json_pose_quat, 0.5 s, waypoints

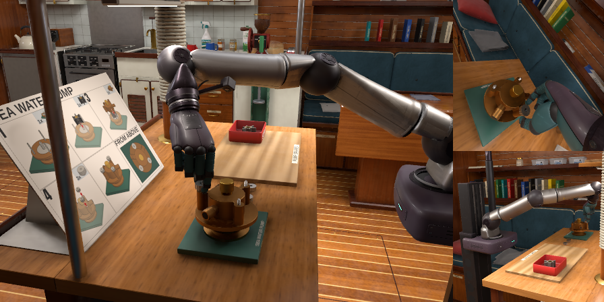R 568 339 114, 1 0 -100, -59 81 -1, 17, tips 15 25 125, 15 70 125, 7 43 74, -10 40 66, -21 39 60. Base. Camera 341 964 432, 25 -90 -36, -96 -27 1
{"arm": {"position": [0.568, 0.339, 0.114], "rotation": [0.007, -0.312, 0.950, -0.002], "gripper": 0.017, "thumb": [0.015, 0.025, 0.125], "index": [0.015, 0.070, 0.125], "middle": [0.007, 0.043, 0.074], "ring": [-0.010, 0.040, 0.066], "little": [-0.021, 0.039, 0.060]}, "base": [0.000, 0.000, 0.000]}

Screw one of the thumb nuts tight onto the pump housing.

{"arm": {"position": [0.568, 0.339, 0.112], "rotation": [0.001, -0.155, 0.988, -0.002], "gripper": 0.000, "thumb": [0.016, 0.042, 0.120], "index": [0.017, 0.054, 0.121], "middle": [0.007, 0.043, 0.071], "ring": [-0.010, 0.040, 0.063], "little": [-0.021, 0.039, 0.057]}}
